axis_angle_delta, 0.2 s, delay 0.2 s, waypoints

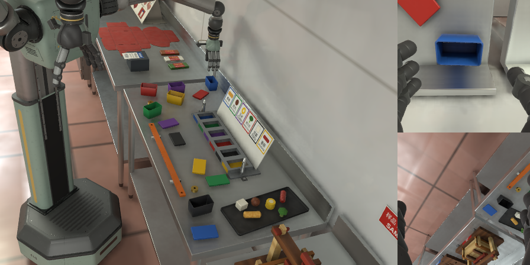R 454 -310 550, 0 0 -100, 0 100 0, 126, tips 0 -75 145, 23 74 147, 0 74 147, -23 74 147. L 351 764 150, 0 0 -100, -72 70 0, 98, tips 0 59 145, 23 -57 146, 0 -57 146, -23 -57 146. Base. Camera 1216 -1037 1101, -36 73 -58, 86 50 11

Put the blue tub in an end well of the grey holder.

right position: 0.1 0.0 0.0
left position: 2.0 0.7 -7.6; rotation: -0.19 -0.41 -0.89 0.6; gripper: 9.8; thumb: 0.0 0.0 -0.1; index: 0.0 0.0 0.0; middle: 0.0 0.0 0.0; ring: 0.0 0.0 0.0
base: 0.0 0.0 0.0
